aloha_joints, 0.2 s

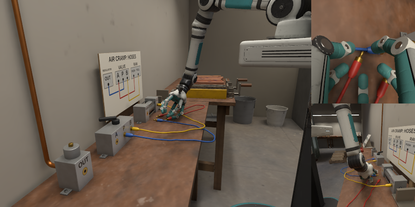R joints 17 68 97 -110 -50 127, 552 37 39, 12 72 -68, 90 -36 -22, 49, tips 0 -33 147, 32 -10 147, 19 26 146, -19 26 147, -31 -10 147. Torso joints 812. Base. Camera -12 891 380, 58 -77 -27, -80 -60 -4
[0.303, 1.191, 1.696, -1.925, -0.879, 2.210, 0.31, 0.000, -0.033, 0.147, 0.032, -0.010, 0.147, 0.019, 0.026, 0.146, -0.019, 0.026, 0.147, -0.031, -0.010, 0.147, 0.812, 0.000, 0.000, 0.000]

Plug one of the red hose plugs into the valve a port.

[0.303, 1.214, 1.679, -1.917, -0.876, 2.200, 0.31, 0.000, -0.033, 0.147, 0.032, -0.010, 0.147, 0.018, 0.025, 0.146, -0.020, 0.027, 0.147, -0.031, -0.010, 0.147, 0.812, 0.000, 0.000, 0.000]
